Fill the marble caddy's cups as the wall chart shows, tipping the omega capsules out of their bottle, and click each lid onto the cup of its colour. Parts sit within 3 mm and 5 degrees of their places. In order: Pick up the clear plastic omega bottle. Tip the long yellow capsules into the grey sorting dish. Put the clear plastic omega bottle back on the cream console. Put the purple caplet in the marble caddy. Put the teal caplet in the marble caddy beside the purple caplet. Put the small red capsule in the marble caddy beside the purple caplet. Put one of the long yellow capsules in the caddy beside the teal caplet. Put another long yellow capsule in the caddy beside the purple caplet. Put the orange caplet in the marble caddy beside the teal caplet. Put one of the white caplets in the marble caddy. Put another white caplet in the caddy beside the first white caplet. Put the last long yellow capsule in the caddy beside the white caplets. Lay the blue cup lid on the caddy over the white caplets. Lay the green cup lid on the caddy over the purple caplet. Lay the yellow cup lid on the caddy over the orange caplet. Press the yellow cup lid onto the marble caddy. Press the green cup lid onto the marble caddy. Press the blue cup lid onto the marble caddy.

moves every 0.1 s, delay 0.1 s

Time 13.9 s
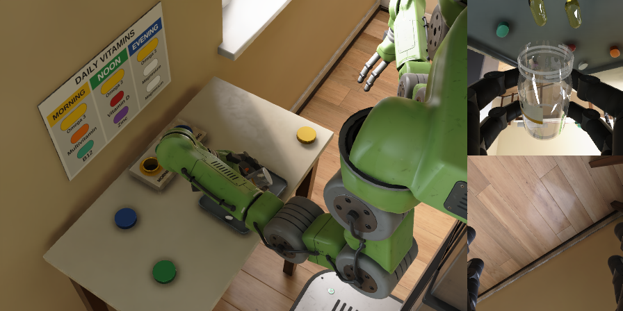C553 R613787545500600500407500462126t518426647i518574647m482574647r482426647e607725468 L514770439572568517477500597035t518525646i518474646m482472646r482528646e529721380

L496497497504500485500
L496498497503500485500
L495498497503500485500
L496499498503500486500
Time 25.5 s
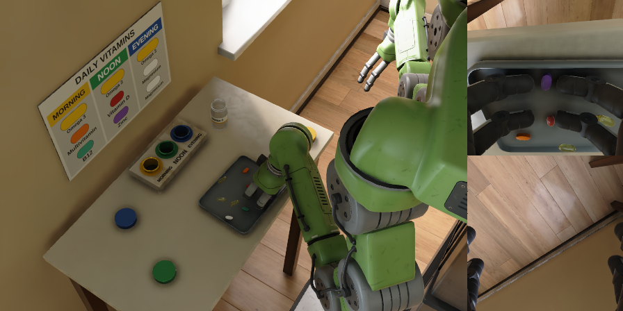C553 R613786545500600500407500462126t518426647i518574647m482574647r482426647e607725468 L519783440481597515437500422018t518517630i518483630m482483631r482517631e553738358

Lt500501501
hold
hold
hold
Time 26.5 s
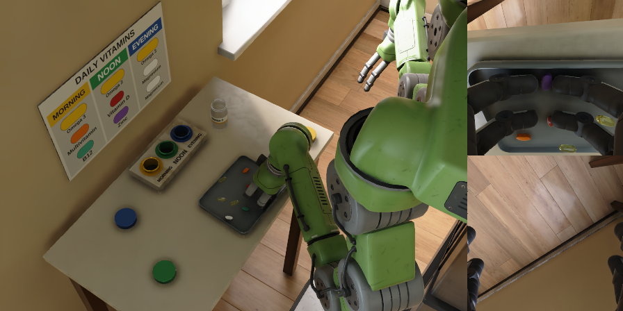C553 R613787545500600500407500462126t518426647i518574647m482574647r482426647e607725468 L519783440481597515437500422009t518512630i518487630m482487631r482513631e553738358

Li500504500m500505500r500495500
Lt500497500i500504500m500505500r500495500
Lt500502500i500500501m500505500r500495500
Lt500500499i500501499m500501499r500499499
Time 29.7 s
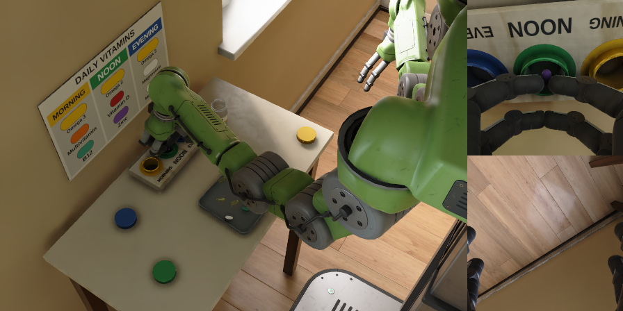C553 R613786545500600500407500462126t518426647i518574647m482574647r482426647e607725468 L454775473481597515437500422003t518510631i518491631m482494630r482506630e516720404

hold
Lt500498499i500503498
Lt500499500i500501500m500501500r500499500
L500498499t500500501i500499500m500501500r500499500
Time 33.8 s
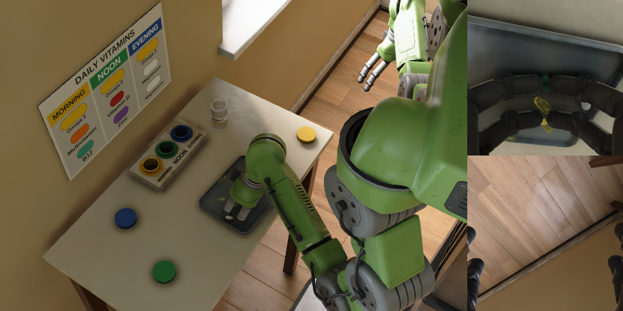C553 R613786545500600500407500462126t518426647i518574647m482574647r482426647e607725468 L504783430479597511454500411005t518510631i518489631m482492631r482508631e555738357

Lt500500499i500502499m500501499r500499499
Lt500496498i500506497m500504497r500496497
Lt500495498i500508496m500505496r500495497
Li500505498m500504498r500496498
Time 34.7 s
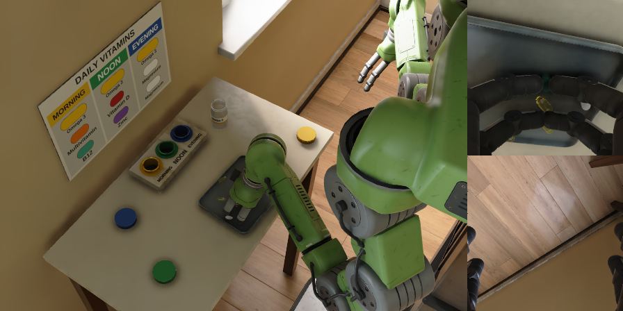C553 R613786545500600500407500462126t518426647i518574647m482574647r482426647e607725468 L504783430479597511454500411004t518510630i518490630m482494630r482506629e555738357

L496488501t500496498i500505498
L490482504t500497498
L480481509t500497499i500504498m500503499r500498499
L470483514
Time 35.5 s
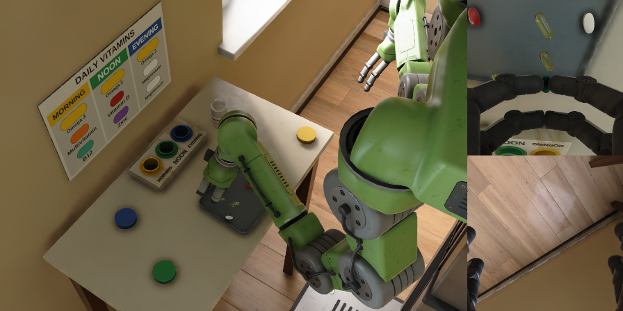C553 R613786545500600500407500462126t518426647i518574647m482574647r482426647e607725468 L484773440479597511454500411003t518510631i518491630m482494630r482506630e540735377

L447495525t500496497i500506497m500505497
L448495525i500507497m500506497r500495497
L451496523t500495497i500508496m500506497r500494497
L455498521m500507496r500493496
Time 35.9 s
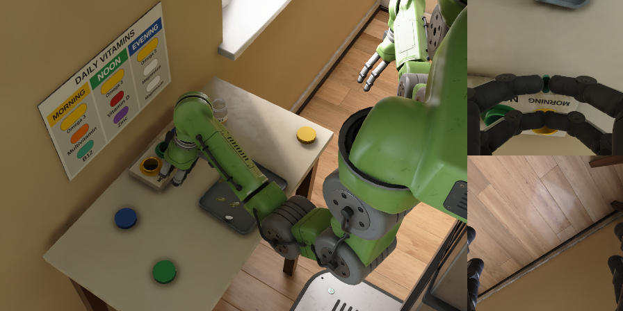C553 R613786545500600500407500462126t518426647i518574647m482574647r482426647e607725468 L462771450479597511454500411003t518510631i518491631m482494630r482506630e525728391

L462502518i500509495
L470506514
L480509509t500494496
L490510504
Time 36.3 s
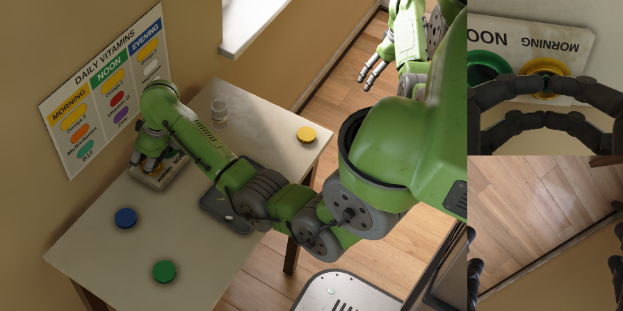C553 R613787545500600500407500462126t518426647i518574647m482574647r482426647e607725468 L447773458479597511454500411003t518510631i518491631m482494630r482506630e514722398

L497508501501499501500
Lt500495497i500507496m500505497r500494497
Lt500497498i500505498m500503499r500497499
Li500504498m500502499r500498499
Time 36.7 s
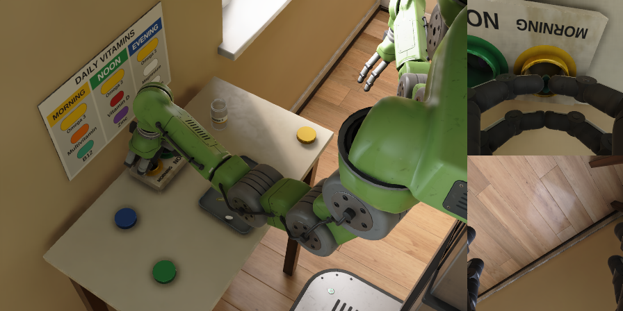C553 R613786545500600500407500462126t518426647i518574647m482574647r482426647e607725468 L445775459478597511455500411003t518510631i518491631m482494630r482506630e514722398

hold
Lt500499499i500502499m500501499r500499499
Lt500500501i500501500m500501500r500499500
L500498498t500501500i500499500m500499500r500501500
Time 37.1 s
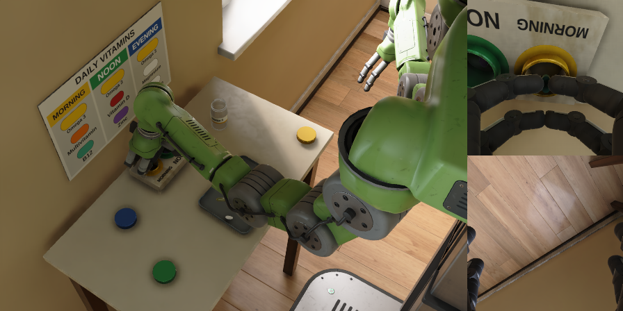C553 R613787545500600500407500462126t518426647i518574647m482574647r482426647e607725468 L445775459478597511455500411003t518510631i518491631m482494630r482507630e514722398

Lt500502500i500498500m500499500r500501500
L500497499t500503500i500496500m500496500r500504500
L501497499t500505500i500494500m500492500r500507500
L502495499r500507500
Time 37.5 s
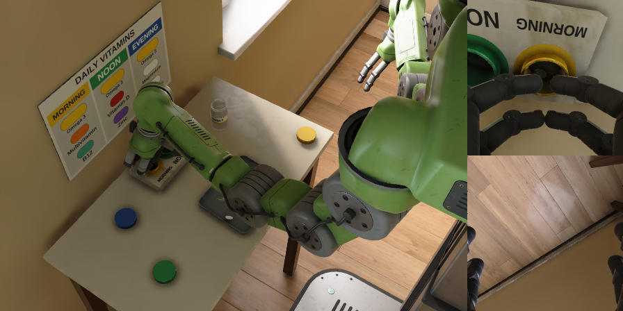C553 R613786545500600500407500462126t518426647i518574647m482574647r482426647e607725468 L445775459478597511455500411008t518512631i518488631m482491630r482509630e514722398

L505493498
L514491496500500499500
L527491493499500498500
L541493490499500497500
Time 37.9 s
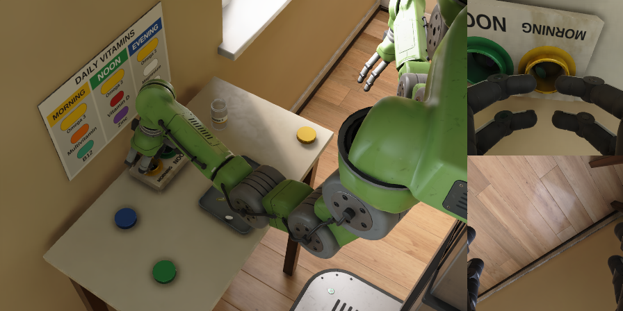C553 R613787545500600500407500462126t518426647i518574647m482574647r482426647e607725468 L449772458479597511455500411015t518516631i518484631m482485631r482515630e518724397

L554498488498499497500
L561502486498499496500
Re500501501 L563504485498499496500e533510478
L563506485498499496500
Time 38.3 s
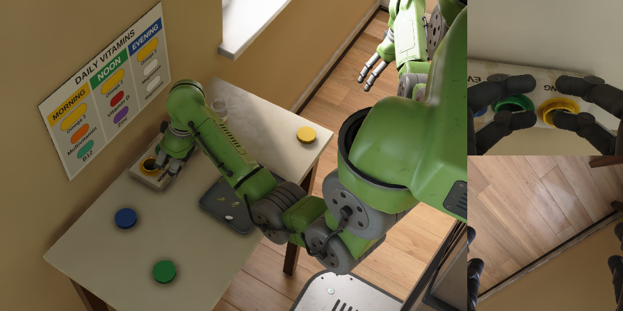C553 R613787545500600500407500462126t518426647i518574647m482574647r482426647e607725468 L471771453483598509456501410015t518516631i518484631m482485631r482515630e531730388

L563507486497499495500
L560509487498499495500
L553510488498499496500
L541513490498499497500
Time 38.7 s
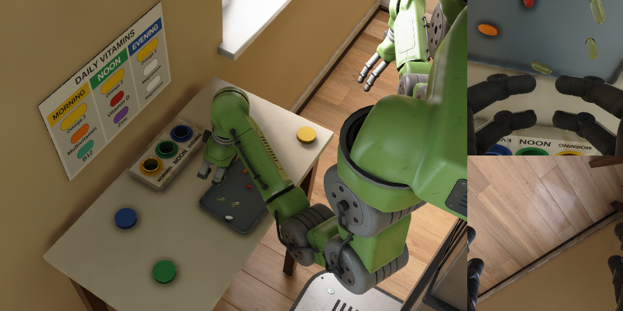C553 R613787545500600500407500462126t518426647i518574647m482574647r482426647e607725468 L497774448488599506457500410015t518516631i518484631m482485631r482515630e543733379

L526515493
L514513496500500498500
hold
L501501499
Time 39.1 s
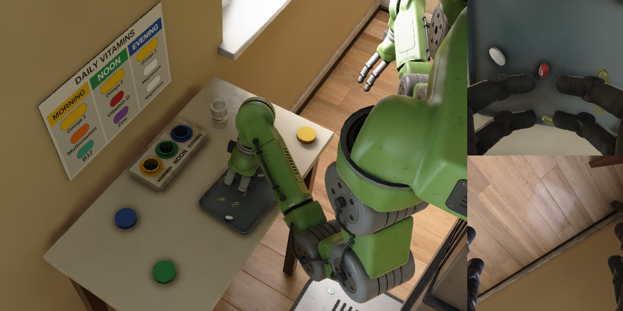C553 R613787545500600500407500462126t518426647i518574647m482574647r482426647e607725468 L506779446490599505458500409015t518516631i518484631m482485631r482515630e545735376

hold
hold
L500504499
L500509499
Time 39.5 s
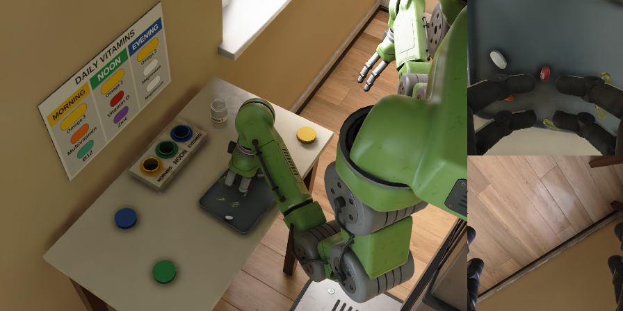C553 R613787545500600500407500462126t518426647i518574647m482574647r482426647e607725468 L506780446490599505458500409015t518516631i518484631m482485631r482515630e545735375

L500511499499500500500
L500509499
L500505499
hold
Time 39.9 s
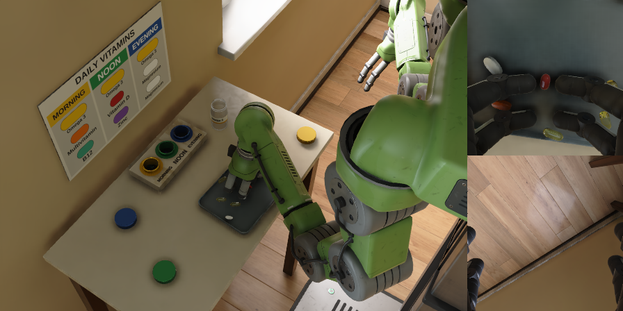C553 R613787545500600500407500462126t518426647i518574647m482574647r482426647e607725468 L506784446491599504458499409015t518515631i518485630m482485631r482515630e545736376

hold
Lt500495500i500505500m500505500r500495500
hold
Lt500495500m500505500
Lt500497500i500504500m500505500r500495500
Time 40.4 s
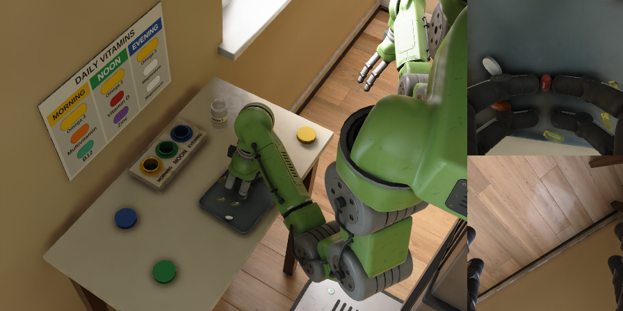C553 R613787545500600500407500462126t518426647i518574647m482574647r482426647e607725468 L506784446491599504458500409006t518511630i518489630m482489631r482511630e545736376

Lt500502500i500500501m500505500r500495500
Lm500505500
Lt500501500i500501500m500501500r500500499
Lt500497499i500504498m500503498r500497498
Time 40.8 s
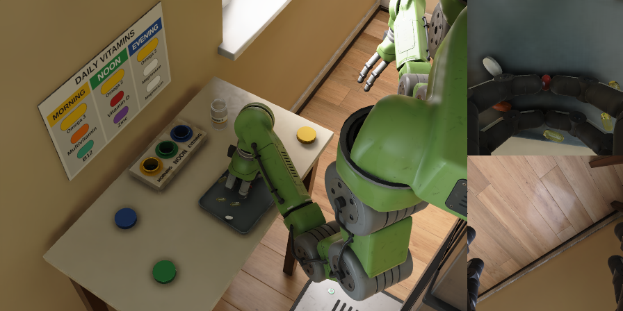C553 R613787545500600500407500462126t518426647i518574647m482574647r482426647e607725468 L506784446491599504458500409006t518512630i518489630m482493631r482507631e545736376

Lt500494498i500507497m500506496r500494496
Lt500494498i500508496m500508495r500492496
Lt500495498r500493496
Lt500495498i500508496
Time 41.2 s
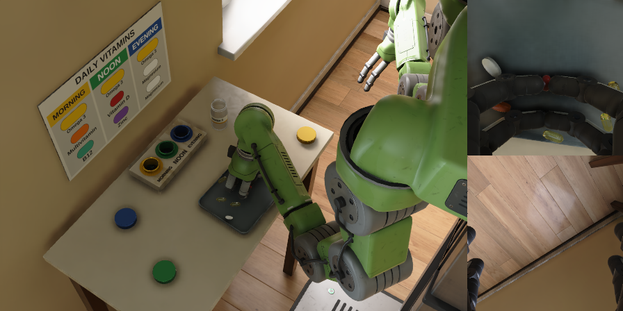C553 R613786545500600500407500462126t518426647i518574647m482574647r482426647e607725468 L506784446491599504458500409003t518510630i518491630m482494630r482506629e545736376

Lt500496498i500506497m500505497r500495497
hold
hold
L500495499
L498490499
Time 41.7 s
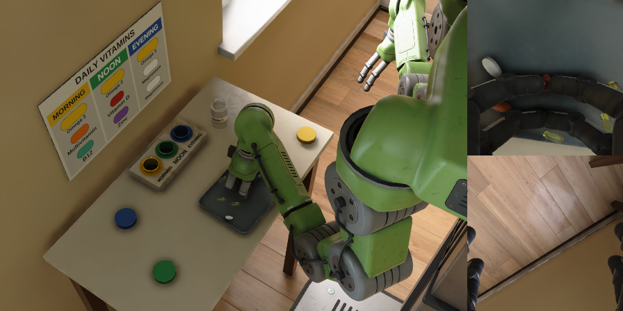C553 R613787545500600500407500462126t518426647i518574647m482574647r482426647e607725468 L506784446491599504458499409003t518510630i518491630m482494630r482506629e545736376

L492483503
L484480507501500501500
L472481513501500502500
L462484517501500503500
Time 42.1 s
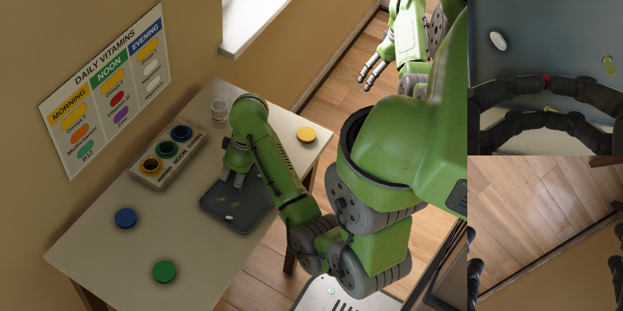C553 R613786545500600500407500462126t518426647i518574647m482574647r482426647e607725468 L500776449489599505458500409003t518510630i518491630m482494630r482506629e542733381

L453487522502500504500
L447491525503500504500
L445493526503500504500
L446493526503500504500
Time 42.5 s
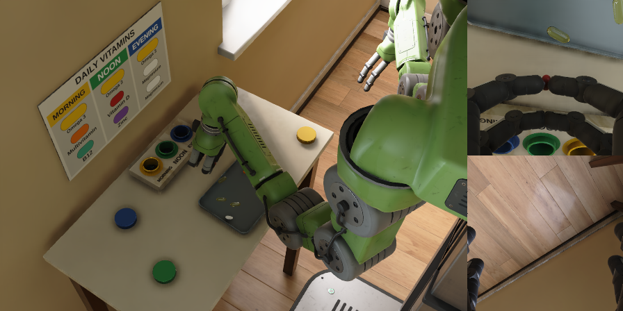C553 R613787545500600500407500462126t518426647i518574647m482574647r482426647e607725468 L481773458485599507458500409003t518510630i518491630m482494630r482506629e534730390

L450495524502500505500
L454498521502500505500
L463502517502500504500
L471506513502500503500
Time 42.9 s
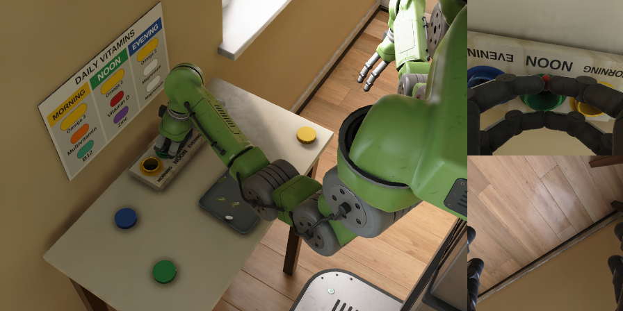C553 R613787545500600500407500462126t518426647i518574647m482574647r482426647e607725468 L459772469480598509458499409003t518510630i518491630m482494630r482506629e519721403

L483509508502500502500
L492510503
L498507500
hold
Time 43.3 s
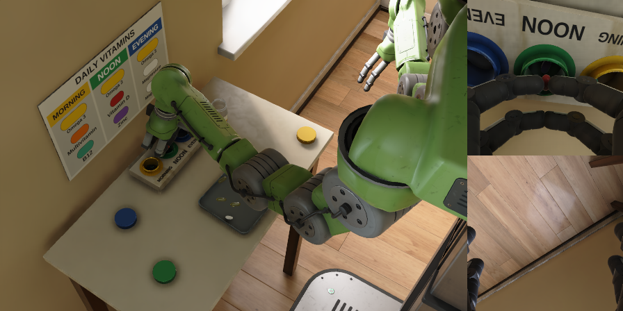C553 R613787545500600500407500462126t518426647i518574647m482574647r482426647e607725468 L453775472478597510458500409003t518510630i518491630m482494630r482506629e516719406

hold
L501499499t500497499i500505498m500504498r500496498
L501498499t500499499i500502499m500501499r500499499
Lt500501500i500499500m500499500r500501500
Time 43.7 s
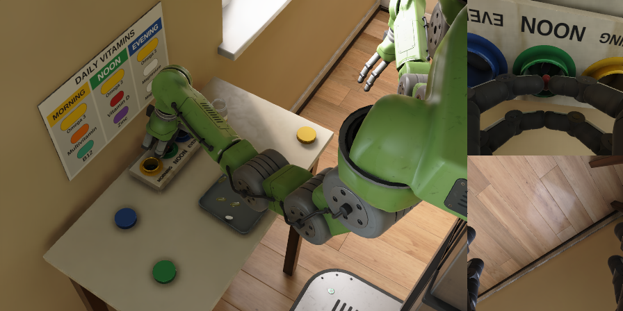C553 R613787545500600500407500462126t518426647i518574647m482574647r482426647e607725468 L454775472478597510458500409003t518510630i518491630m482494630r482506629e516719405

L501498499t500501500m500499500r500501500
L500497499t500502500i500498500m500498500r500502500
L501496498t500503500i500497500m500498500r500502500
L502494496500499500500t500505500i500495500m500493500r500506500
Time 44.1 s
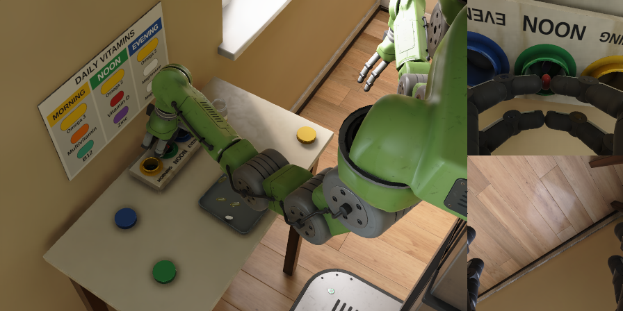C553 R613787545500600500407500462126t518426647i518574647m482574647r482426647e607725468 L454774472478597510458500409008t518512630i518489630m482492630r482508630e516719405

L506492492500498500500t500503500i500496500m500493500r500506500
L515490483500495500500r500506501
L526491472500491500500
L536496461500488499500
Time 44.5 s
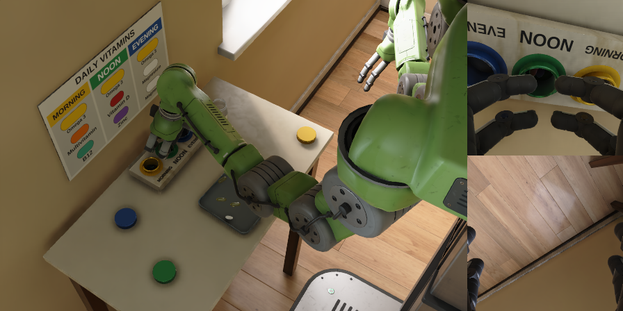C553 R613787545500600500407500462126t518426647i518574647m482574647r482426647e607725468 L460771466477597509464500407014t518515630i518485630m482485630r482515630e522723400

L542501454500486499500
L545505451500484500500
L545507451499484500500
L541510455499486499500
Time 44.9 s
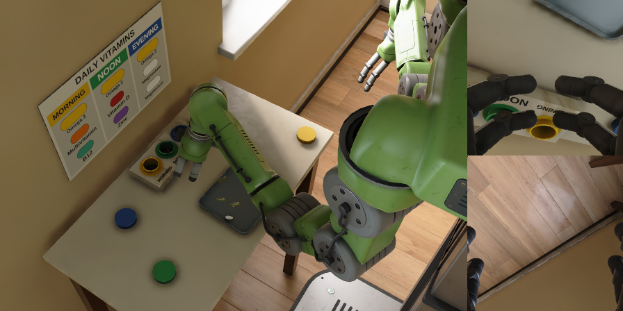C553 R613786545500600500407500462126t518426647i518574647m482574647r482426647e607725468 L478772446476597505485501401014t518515630i518485630m482485630r482515630e536733383

L535512463499488499500
L524514474499491500500
L514515484499495500500
L506510492
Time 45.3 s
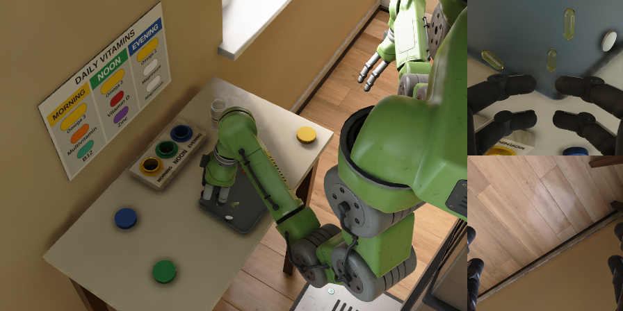C553 R613786545500600500407500462126t518426647i518574647m482574647r482426647e607725468 L488778435475597501497500400014t518515630i518485630m482485630r482515630e545737372

L502504496500499499500
hold
hold
L501504499
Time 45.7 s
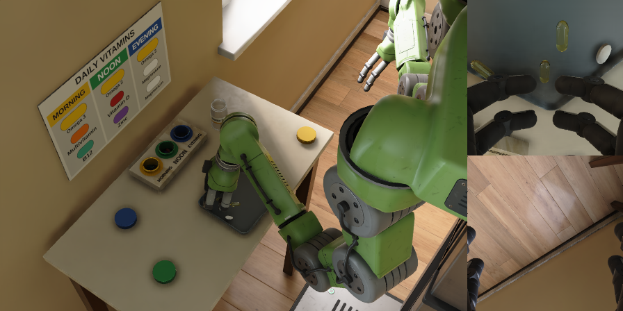C553 R613787545500600500407500462126t518426647i518574647m482574647r482426647e607725468 L489779434476597501498500400014t518515630i518485630m482485630r482515630e546737372

L501509499
L500510499
L500509499500500501500
L500505499
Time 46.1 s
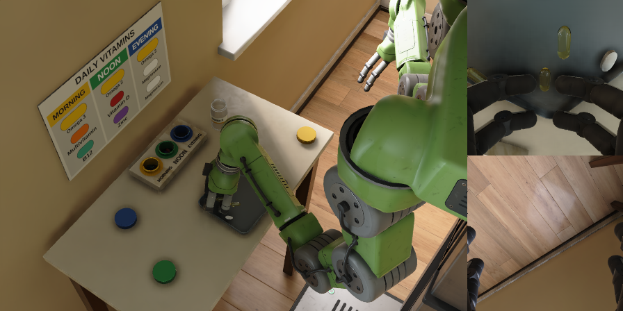C553 R613787545500600500407500462126t518426647i518574647m482574647r482426647e607725468 L489783435476597501498500400014t518515630i518485630m482485630r482515630e546738371

L501502498
hold
Lt500501501
Lt500497501i500502501m500502501r500497500
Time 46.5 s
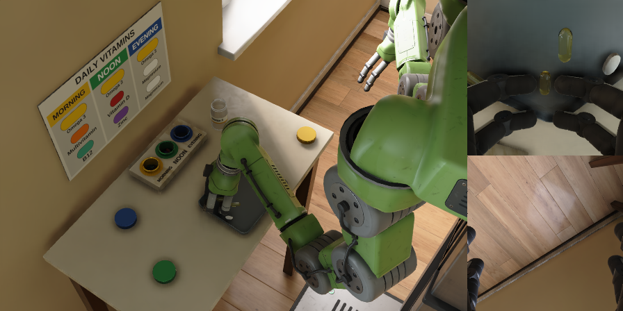C553 R613787545500600500407500462126t518426647i518574647m482574647r482426647e607725468 L489783434475597501498500400014t518515630i518485630m482485630r482515630e546738371

Lt500495500i500504500m500504500r500495500
Lm500505500
Lt500496500i500505500m500505500r500495500
Lt500502501i500499501m500505500r500495500
Lm500505500r500495500
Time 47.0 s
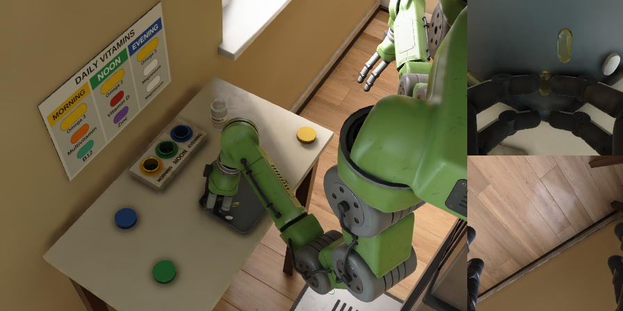C553 R613787545500600500407500462126t518426647i518574647m482574647r482426647e607725468 L489783434476597501498500400006t518510630i518488630m482490631r482510631e546738371

Lm500505500r500495500
Lt500499500i500503499m500502499r500498499
Lt500496498i500506497m500504496r500496496
Lt500494498i500509496m500507495r500493495
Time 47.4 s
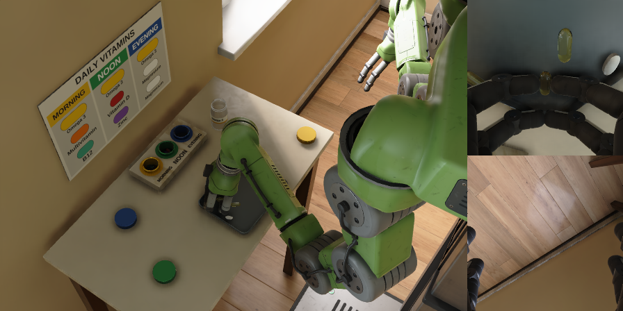C553 R613787545500600500407500462126t518426647i518574647m482574647r482426647e607725468 L489783434476597501498500400007t518511630i518489630m482493631r482507631e546738371

L500500499500500500500t500495498
hold
hold
hold
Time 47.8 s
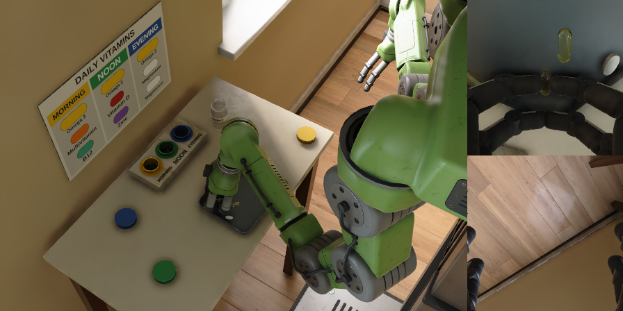C553 R613787545500600500407500462126t518426647i518574647m482574647r482426647e607725468 L489783434476597500498500400004t518510630i518490630m482494629r482506629e546738371

L500495499
L498489500
L490482504
L481479508t500497499i500505498m500504498r500496498
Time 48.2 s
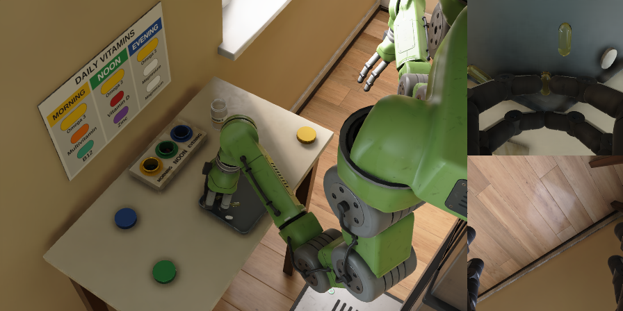C553 R613786545500600500407500462126t518426647i518574647m482574647r482426647e607725468 L487779435476597501498500400004t518510630i518490630m482494629r482506629e545737373

L469480515t500498499i500503499m500502499r500498499
L458484520
L449488525i500504498m500503499r500497499
L445491527t500497498i500505497m500504498r500496498
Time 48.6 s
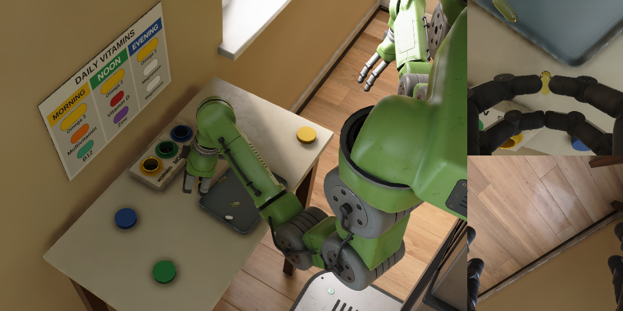C553 R613787545500600500407500462126t518426647i518574647m482574647r482426647e607725468 L471773443476597500498500400004t518510630i518490630m482494630r482506630e533732386

L446494526t500496498i500506497
L451497524i500507497m500505497r500495497
L460501520m500506497r500494497
L469505515t500495497i500508496m500507496r500493496
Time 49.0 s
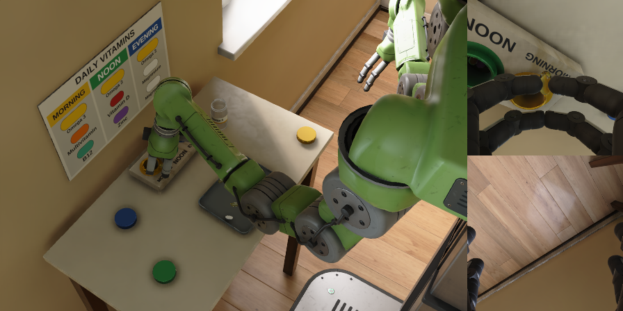C553 R613787545500600500407500462126t518426647i518574647m482574647r482426647e607725468 L450772454476597500498499400004t518510630i518490630m482494630r482506630e518723398

L481509509
L491511503
L498508500
Lt500496498i500506497m500505498r500495498
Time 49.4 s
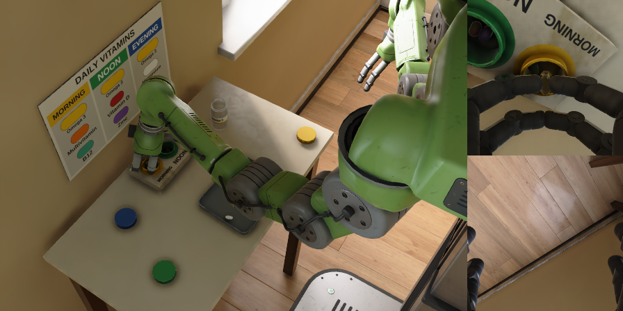C553 R613787545500600500407500462126t518426647i518574647m482574647r482426647e607725468 L445776456476597500498500400004t518510630i518490630m482494630r482506630e514721401

Lt500497499i500504498m500503499r500497499
hold
L500499499t500498499i500503499m500502499r500498499
Lt500499499i500501499m500501499r500499499
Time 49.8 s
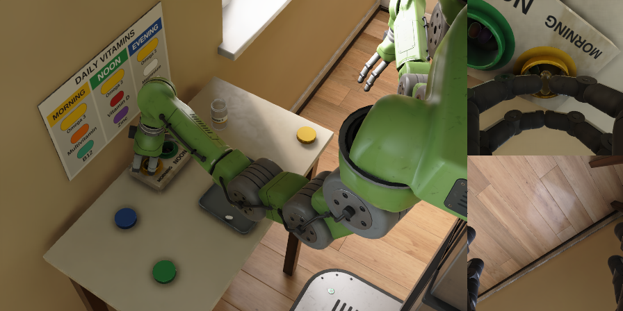C553 R613787545500600500407500462126t518426647i518574647m482574647r482426647e607725468 L445776457476597500498500400004t518510631i518490631m482494630r482506630e514721401

L500498499t500501500i500499500m500500499r500500499
L500497498m500499500r500501500
Lt500502500i500498500m500498500r500502500
L500497498t500503500i500498500m500497500r500503500
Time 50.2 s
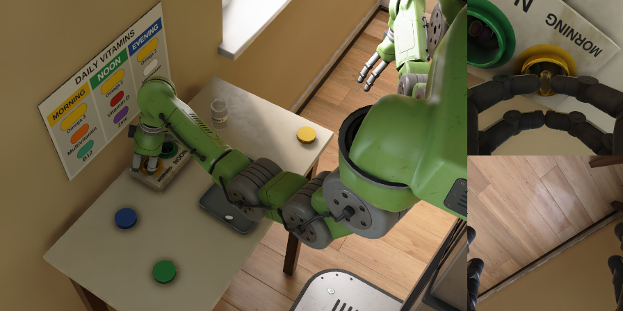C553 R613787545500600500407500462126t518426647i518574647m482574647r482426647e607725468 L444775457475597501498500400007t518511631i518488631m482492630r482508630e514721401

L501497499t500505500i500495500m500493500r500507500
L503494498t500503500i500497500m500493500r500507500
L507493496500500499500
L517491490500499498500
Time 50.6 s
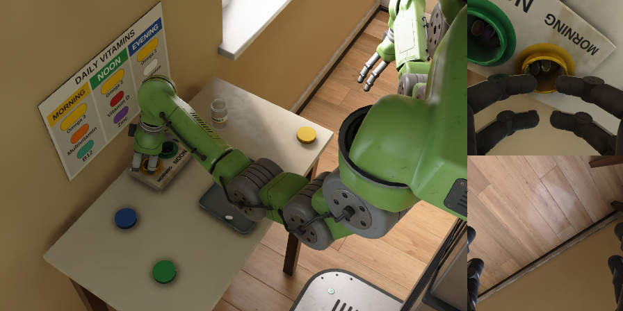C553 R613787545500600500407500462126t518426647i518574647m482574647r482426647e607725468 L445773456476597501498500400015t518515631i518485631m482486630r482514630e514721401

L529491484500498498500
L542495478500498497500
L550500474500498496500
L554503472500497495500
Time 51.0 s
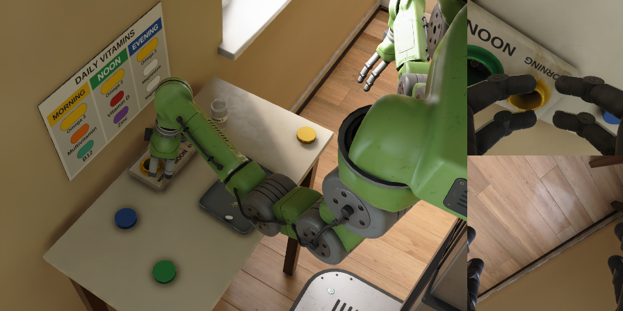C553 R613787545500600500407500462126t518426647i518574647m482574647r482426647e607725468 L461771448479598501501501400015t518515631i518485631m482485630r482515630e525728392

L555505471500497495500
L556507471500497495500
L554508471499497495500
L548510475499497495500
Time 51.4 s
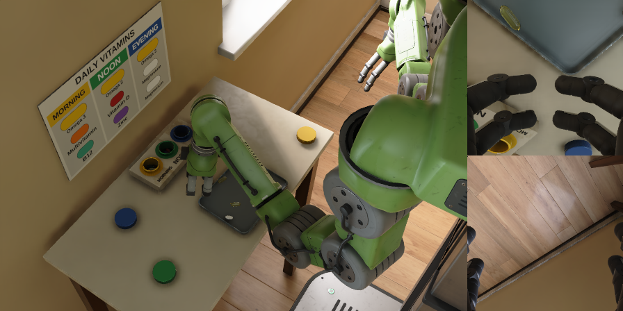C553 R613787545500600500407500462126t518426647i518574647m482574647r482426647e607725468 L484773437485599500505501400015t518515631i518485631m482485630r482515630e539734379

L541512479499498496500
L529514485499498497500
L517514490
L507509495
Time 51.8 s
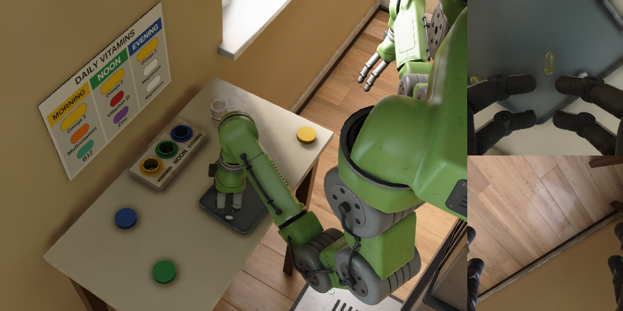C553 R613786545500600500407500462126t518426647i518574647m482574647r482426647e607725468 L497779431489599499508500400015t518515631i518485631m482485630r482515630e546737370

L502503498500500499500
hold
hold
L501505499
